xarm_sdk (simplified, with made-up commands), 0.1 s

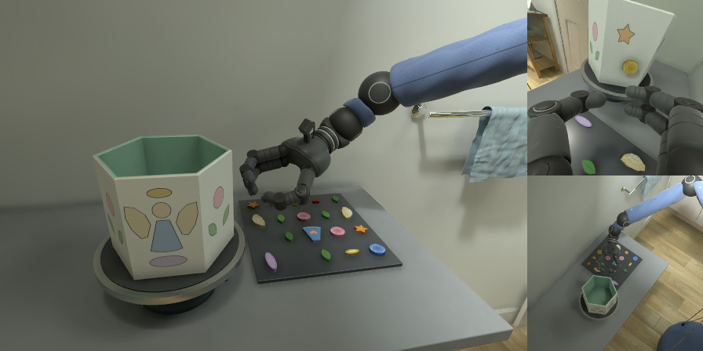R 785 -143 134, -8 92 -37, 98 15 15, 27, tips 0 -25 159, 15 24 160, -15 24 160. Camera 346 129 408, 76 -50 -42, -54 -84 2
arm.set_servo_cartesian([784.7, -142.6, 133.8, 158.3, -66.3, 118.6])
arm.set_gripper_position(152)
arm.move_thumb(0.0, -25.4, 158.5)
arm.move_index(15.2, 24.4, 160.1)
arm.move_middle(-15.2, 24.1, 160.4)

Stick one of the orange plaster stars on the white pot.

arm.set_servo_cartesian([765.9, -197.6, 113.1, 170.3, -53.6, 107.7])
arm.move_thumb(0.0, -25.3, 158.6)
arm.move_index(15.2, 24.5, 160.0)
arm.move_middle(-15.2, 24.2, 160.3)
